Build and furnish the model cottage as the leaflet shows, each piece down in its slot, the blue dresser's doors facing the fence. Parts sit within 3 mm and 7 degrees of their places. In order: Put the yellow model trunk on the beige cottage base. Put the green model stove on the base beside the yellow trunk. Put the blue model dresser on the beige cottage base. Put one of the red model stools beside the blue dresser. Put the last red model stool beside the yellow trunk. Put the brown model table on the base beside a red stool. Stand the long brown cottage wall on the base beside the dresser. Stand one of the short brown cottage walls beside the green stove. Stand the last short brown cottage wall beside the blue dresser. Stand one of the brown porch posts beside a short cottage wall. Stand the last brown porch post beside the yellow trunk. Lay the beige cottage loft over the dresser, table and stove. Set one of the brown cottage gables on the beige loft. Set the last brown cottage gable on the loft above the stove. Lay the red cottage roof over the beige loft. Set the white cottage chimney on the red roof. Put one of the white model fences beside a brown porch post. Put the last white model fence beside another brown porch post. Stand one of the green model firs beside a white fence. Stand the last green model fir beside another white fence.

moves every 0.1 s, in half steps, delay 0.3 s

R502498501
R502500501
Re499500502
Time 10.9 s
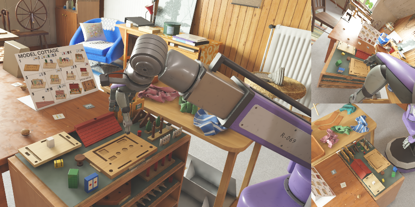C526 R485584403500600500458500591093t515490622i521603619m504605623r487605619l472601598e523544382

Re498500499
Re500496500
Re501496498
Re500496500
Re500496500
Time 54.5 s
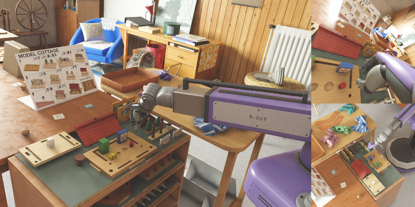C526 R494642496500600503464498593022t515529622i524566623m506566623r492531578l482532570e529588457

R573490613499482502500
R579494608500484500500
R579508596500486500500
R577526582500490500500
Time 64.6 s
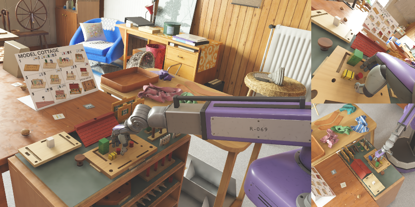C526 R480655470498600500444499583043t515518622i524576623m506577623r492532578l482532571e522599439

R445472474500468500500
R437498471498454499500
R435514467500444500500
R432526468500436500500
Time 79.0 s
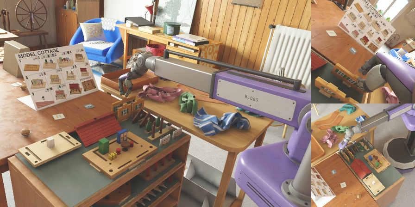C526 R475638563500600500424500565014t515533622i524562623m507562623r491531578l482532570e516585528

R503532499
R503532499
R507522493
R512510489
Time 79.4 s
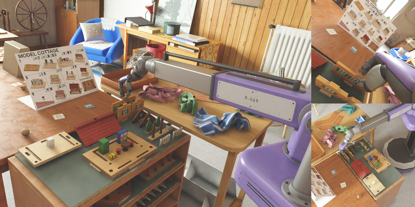C526 R476642562500600500425500566014t515533622i524562623m507562623r491531578l482532570e516588528

hold
hold
hold
Rt501509499
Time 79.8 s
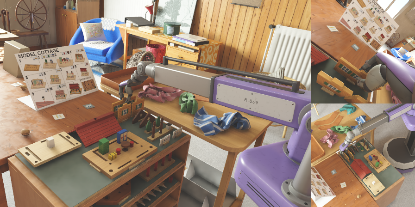C526 R477647562500600500425500566014t515533622i524562623m507562623r491531578l482532570e517593527

Rt502514497
Rt502513497
Rt501508497
Rt502511495
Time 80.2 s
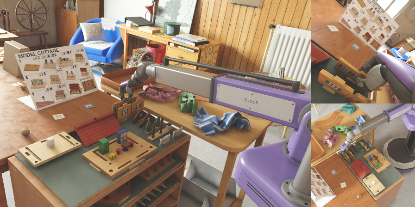C526 R477647561500600500425500566013t515534622i524562623m507562623r491531578l482532570e517593527

Rt502514494
Rt502517492
Rt502517492
Rt502517491
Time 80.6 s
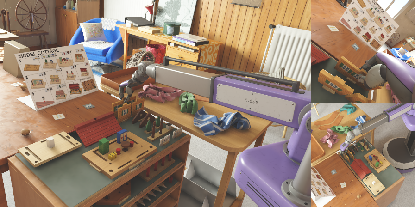C526 R477647561500600500425500566005t517544620i524564623m507564624r491531578l482532570e517593527

hold
hold
R504478498
R504454498
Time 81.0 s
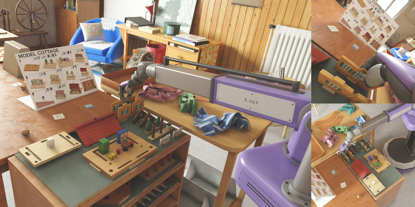C526 R477647561500600500425500566003t517549619i524567623m507567625r491531578l482532570e517593527

R503426499
R502408497
R504390491
R507388476
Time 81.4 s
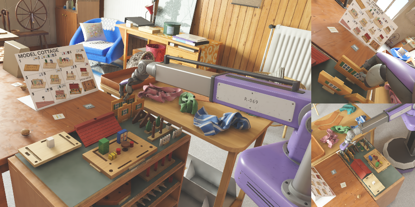C526 R477643561500600500425500566003t517550618i524568623m507568625r491531578l482532570e517590527

R513414443
R516450409502500501500
R515488387
R511510379503500502500
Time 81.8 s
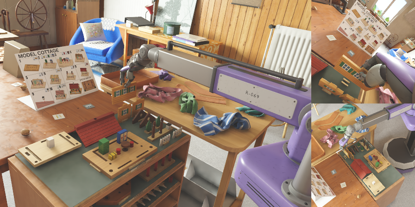C526 R477623559500600500425500566003t517550618i524568623m507568625r491531578l482532570e518573525

R506524378
R501528382501498503500
R494532382501498503500
R487530382502500504500
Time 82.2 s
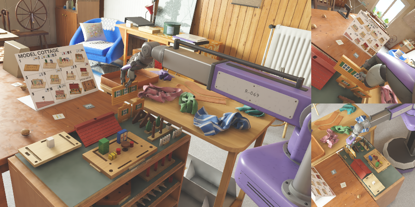C526 R480619539499600502425498566003t517550618i524568623m507568625r491531578l482532570e522569505

R481530383502500504500
R477528385
R472526396501498503500
R473526409
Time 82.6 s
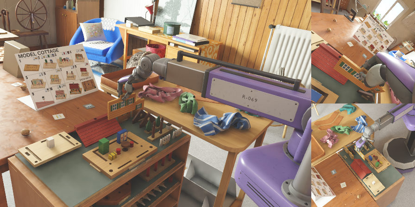C526 R478625516497600504425495565003t517550618i524568623m507568625r491531578l482532570e523575483

R476528425
R479534442
R486536464
R494532484
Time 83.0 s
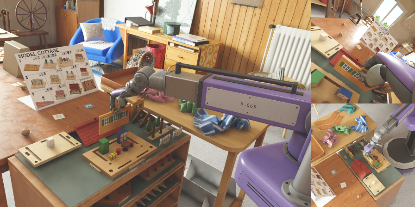C526 R473631495495600505424493565003t517550618i524568623m507568625r491531578l482532570e521581464

R500520493
hold
hold
hold
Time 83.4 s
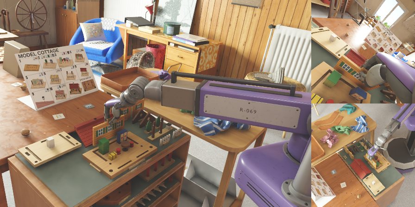C526 R469638486495600504424493565003t517550618i524568623m507568625r491531578l482532570e518586457

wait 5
R504500498502500501500
R508504496503500502500
R509506494
R511506495503502502500
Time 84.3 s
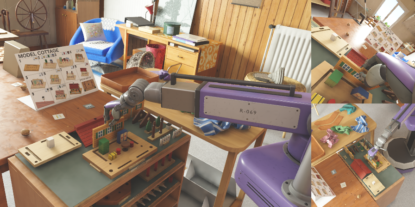C526 R469639486495600504424493565003t517550618i524568623m507568625r491531578l482532570e518587457

R509504494
R509504494502500501500
R505506496
R504506498
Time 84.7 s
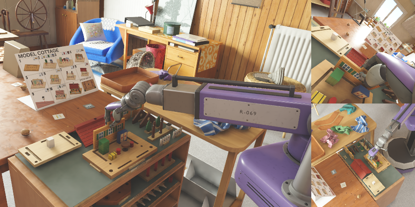C526 R471641485494600506425491565003t517550618i524568623m507568625r491531578l482532570e520589456

R503506499
R503508499
R502510501
R502512501
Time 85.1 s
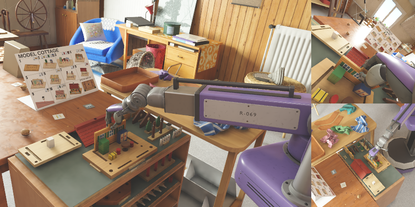C526 R471642484494600507425491565003t517550618i524568623m507568625r491531578l482532570e521590455

hold
R503502499
hold
hold
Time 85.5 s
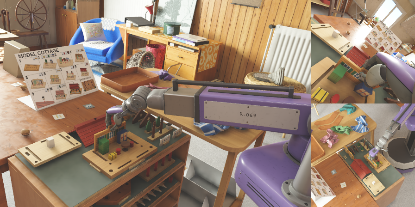C526 R471645484494600507425491565003t517550618i524568623m507568625r491531578l482532570e521592455

hold
Rt499499500i500497499m500497499
Rt499500500i500499500m500501500r500500499
Rt500499500i500501500r500500499
Rr500500501
Ri500502500m500501500r500500501
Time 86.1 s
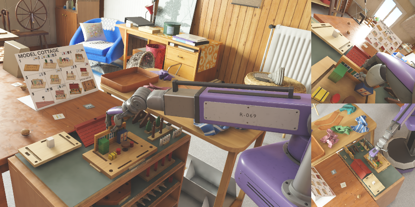C526 R472645484494600507425491565004t517549619i525568623m507568625r491531578l482532570e521593455

Rt500499500m500502500r500499500
Rt500494500i500505499m500505499r500500499
Rt499484502i499506500
Rt499482503i499503500m499501499
Rt498485502i499499500m499498499
Ri500496500m499496499
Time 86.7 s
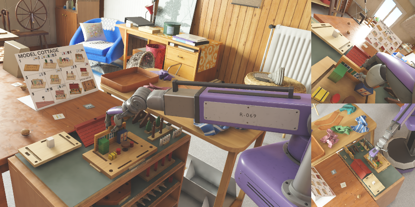C526 R472645484494600507425491565009t517547619i525571623m507571625r491531579l482532570e521593455

Rm500496499
Rt500498501i500497500
R499496502i500497500
R499486502
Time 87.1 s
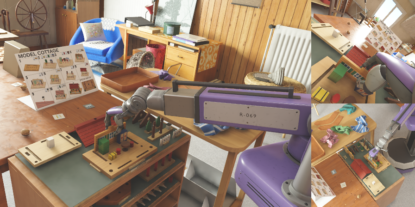C526 R472645484494600507425491565028t515529621i524573623m506572623r491531579l482532570e521593455

R501468503
R504452512
R506446533
R509456564
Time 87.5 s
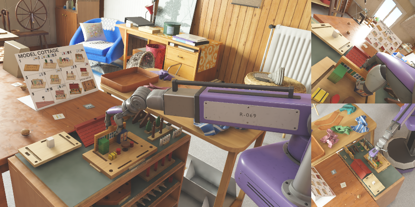C526 R471644485493600507425491565027t515527622i524569623m507569623r491531579l482532570e520592455

R512476596498500499500
R514492614495500497500
R515498622495500494500
R515498620496500495500
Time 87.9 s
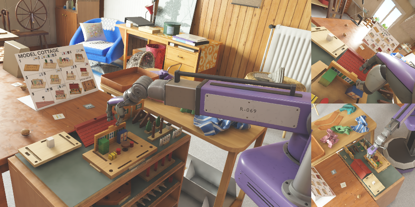C526 R472635491494600507425491565027t515527622i524569623m507569623r491531579l482532570e521584460

R515498620496500495500
R515498612495502497500
R513498604497502498500
R511498590498500499500
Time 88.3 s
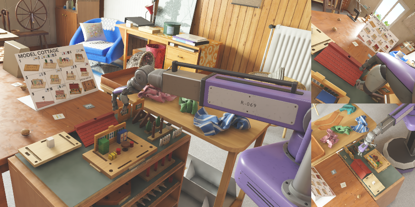C526 R474634514497600503424496565027t515527622i524569623m507569623r491531579l482532570e520583482

R510498577499500497500
R510504560
R508514537
R506516519
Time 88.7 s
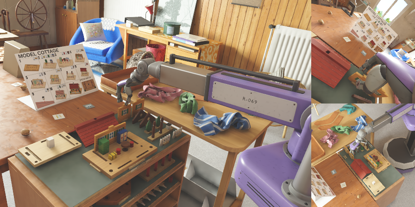C526 R477635535499600500424499565027t515527622i524569623m507569623r491531579l482532570e519582502

R504510505
hold
hold
hold
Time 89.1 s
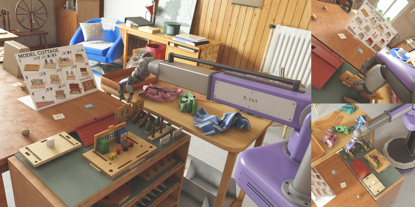C526 R478637544500600500424500566027t515527622i524569623m507569623r491531579l482532570e519584511

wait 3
R501500498t500504500i500494500m500496500
R500502500t500505500i500493500m500495500
R500504500500498500500t500505500m500495500
R503504499t500504498i500496499m500498499
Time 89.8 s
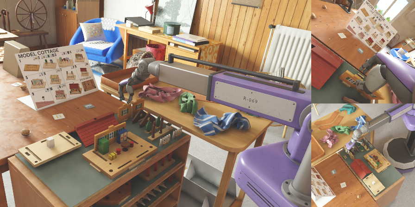C526 R478638544500600500425500566027t515527622i524569623m507569623r491531579l482532570e519585511

R503514499t501514495i499492498m499493497r500499496l501500498
R503526499t500501500i500499500m500499500r500500499l500501500
R503534499t501508498i499496499m500495499r500499498l501500499
R504532498t501510496i499495499m500495498r500499496l501499497
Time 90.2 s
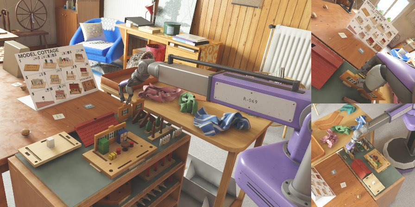C526 R478639544500600500424500565014t516533621i524561623m507564622r491531579l482532570e519586511

R509522494
R512510489t500507498i499495499m500497499r500499496l502499496
Rt500502500i500497499m500498500r500499496l502500496
Rt500500501i500498500m500500501r500499496
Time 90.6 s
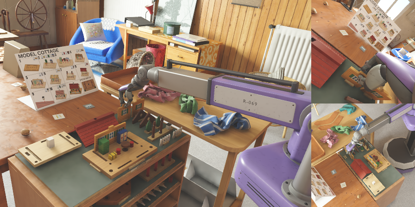C526 R478646544500600500424500565004t516540619i523559622m506559621r492530576l482532567e519591511

Rt500499500i500499500m500501501r500499496l501499496
Rt500499500i500501500m500502501r500499496l500500498
Rt500501500i500499500m500500501r500500497l500500501
Rt502514497
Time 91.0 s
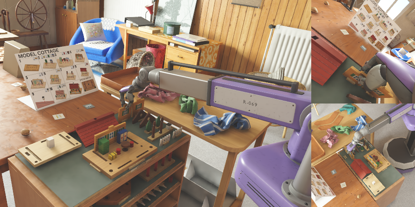C526 R479647543500600500424500565006t516538621i523558622m506559622r492529572l484531563e520592510

Rt502515497m500499500l500500502
Rt502513497
Rt501509498i499495499m500497499
hold
hold
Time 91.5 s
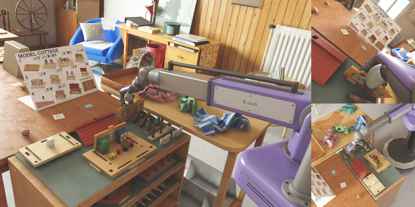C526 R479647543500600500424500565004t516541621i524560622m506561623r492529570l483531562e520593510

Rt501508497
hold
hold
hold
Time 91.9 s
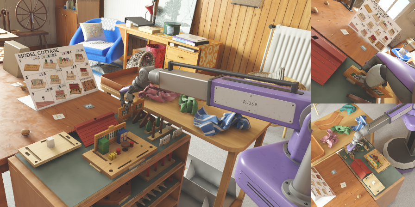C526 R479647543500600500424500565004t516542622i524560622m507561623r492529569l483531562e520592510

R503478499
R504454498
R502424497
R500406490
R494404469500506500500
R490414444500514500500
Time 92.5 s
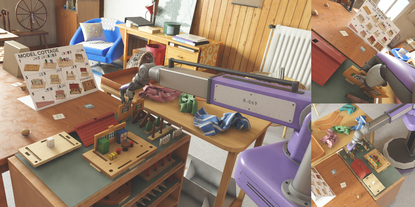C526 R479641543500600500424500565004t516542622i524560622m507561623r492529569l483531562e520589510

R485436427502526501500
R482456417502536501500
R480474409502546501500
R480482406502554501500
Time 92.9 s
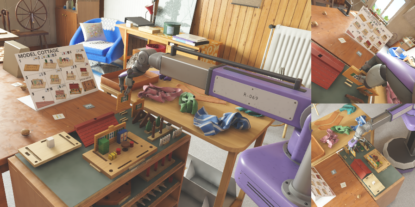C526 R477624536500600500428500570004t516542622i524560622m507561623r492529569l483531562e519574503

R478486405502560501500
R478488405503564502500
R480488406503566499500
R480488409503566499500
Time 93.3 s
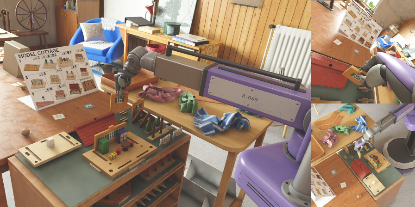C526 R473619518499600502455498589004t516542622i524560622m507561623r492529569l483531562e512569482

R478488409503566499500
R477488406503566499500
R478488405501566498500
R478490405499562497500
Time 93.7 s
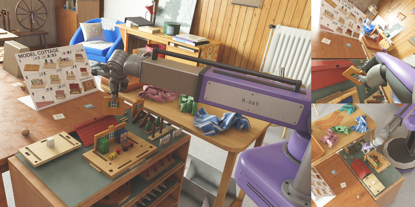C526 R469617499499600504498496600004t516542622i524560622m507561623r492529569l483531562e499568462

R477494404501558496500
R477498406501552496500
R478512412499542497500
R481532421498534499500
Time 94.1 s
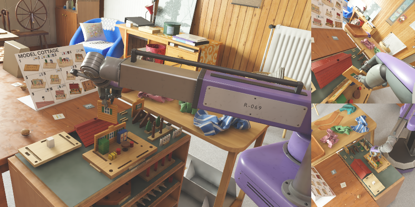C526 R464615481501600506541494591004t516542622i524560622m507561623r492529569l483531562e483567446

R487560442498520499500
R491582460
R496586481
R500576493
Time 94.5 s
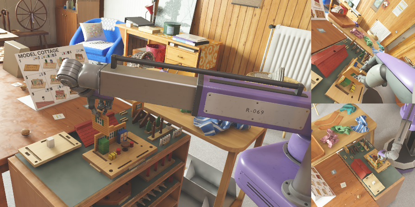C526 R460618464504600507564492576004t516542622i524560622m507561623r492529569l483531562e469569433

R503558499
R503544499
R503524499
R500508500
